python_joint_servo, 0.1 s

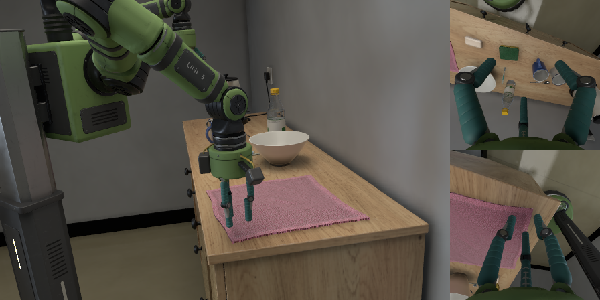R joints 57 145 -104 132 90 -48 -111, 64 -493 854, 1 0 -100, -100 -8 -1, 37. L joints 114 9 -93 73 -67 98 -115, 486 -7 1091, 0 0 -100, 0 100 0, 102. Torso joints 692. Camera -516 -938 1197, 76 60 -27, 60 -80 -8
right.servo_j([1.003, 2.534, -1.809, 2.309, 1.565, -0.838, -1.933])
right.gripper.move(0.037)
left.servo_j([1.991, 0.151, -1.623, 1.270, -1.175, 1.703, -2.006])
left.gripper.move(0.102)
torso.move(0.692)

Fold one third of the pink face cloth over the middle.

right.servo_j([0.977, 2.520, -1.863, 2.297, 1.536, -0.772, -1.937])
left.servo_j([1.991, 0.153, -1.623, 1.273, -1.176, 1.702, -2.004])
